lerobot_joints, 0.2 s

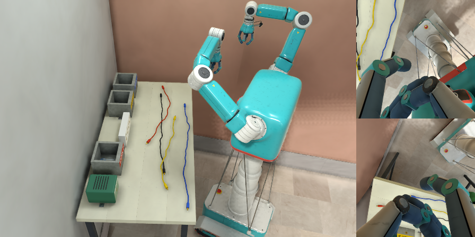R joints 21 142 -6 108 -37 91 103, 284 -430 447, 0 0 -100, 0 100 0, 0, tips 0 23 81, 17 0 123, 0 -5 97, -17 0 123. L joints 120 20 -64 76 -64 103 -3, 350 -63 430, 0 0 -100, 0 -100 0, 0, tips 0 -23 80, 17 0 123, 0 6 96, -17 0 123. Torso joints 489. Base. Camera -103 1306 1373, 32 -67 -67, -89 -45 3
{"right_j1.pos": 20.7, "right_j2.pos": 142.1, "right_j3.pos": -5.7, "right_j4.pos": 107.9, "right_j5.pos": -36.6, "right_j6.pos": 91.3, "right_j7.pos": 102.6, "right_grip.pos": 0, "right_thumb_x.pos": 0.0, "right_thumb_y.pos": 23.2, "right_thumb_z.pos": 80.5, "right_index_x.pos": 16.5, "right_index_y.pos": 0.0, "right_index_z.pos": 123.4, "right_middle_x.pos": 0.0, "right_middle_y.pos": -5.2, "right_middle_z.pos": 96.7, "right_ring_x.pos": -16.6, "right_ring_y.pos": 0.0, "right_ring_z.pos": 123.4, "left_j1.pos": 119.6, "left_j2.pos": 19.7, "left_j3.pos": -64.4, "left_j4.pos": 75.6, "left_j5.pos": -63.8, "left_j6.pos": 103.2, "left_j7.pos": -2.7, "left_grip.pos": 0, "left_thumb_x.pos": 0.0, "left_thumb_y.pos": -23.1, "left_thumb_z.pos": 80.3, "left_index_x.pos": 16.8, "left_index_y.pos": 0.0, "left_index_z.pos": 123.3, "left_middle_x.pos": 0.0, "left_middle_y.pos": 5.6, "left_middle_z.pos": 96.2, "left_ring_x.pos": -16.8, "left_ring_y.pos": 0.0, "left_ring_z.pos": 123.3, "t1.pos": 488.6, "forward.pos": 0.0, "left.pos": 0.0, "turn_left.pos": 0.0}

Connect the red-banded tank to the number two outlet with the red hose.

{"right_j1.pos": 19.5, "right_j2.pos": 142.3, "right_j3.pos": -4.8, "right_j4.pos": 107.5, "right_j5.pos": -36.4, "right_j6.pos": 91.2, "right_j7.pos": 102.6, "right_grip.pos": 0, "right_thumb_x.pos": 0.0, "right_thumb_y.pos": 23.7, "right_thumb_z.pos": 85.3, "right_index_x.pos": 16.4, "right_index_y.pos": 0.0, "right_index_z.pos": 123.3, "right_middle_x.pos": 0.0, "right_middle_y.pos": -13.7, "right_middle_z.pos": 84.7, "right_ring_x.pos": -16.4, "right_ring_y.pos": 0.0, "right_ring_z.pos": 123.3, "left_j1.pos": 119.4, "left_j2.pos": 19.8, "left_j3.pos": -64.5, "left_j4.pos": 75.4, "left_j5.pos": -63.9, "left_j6.pos": 103.2, "left_j7.pos": -3.0, "left_grip.pos": 0, "left_thumb_x.pos": 0.0, "left_thumb_y.pos": -23.2, "left_thumb_z.pos": 85.0, "left_index_x.pos": 16.7, "left_index_y.pos": 0.0, "left_index_z.pos": 123.6, "left_middle_x.pos": 0.0, "left_middle_y.pos": 13.7, "left_middle_z.pos": 83.9, "left_ring_x.pos": -16.7, "left_ring_y.pos": 0.0, "left_ring_z.pos": 123.6, "t1.pos": 488.6, "forward.pos": 53.3, "left.pos": -0.2, "turn_left.pos": 2.2}
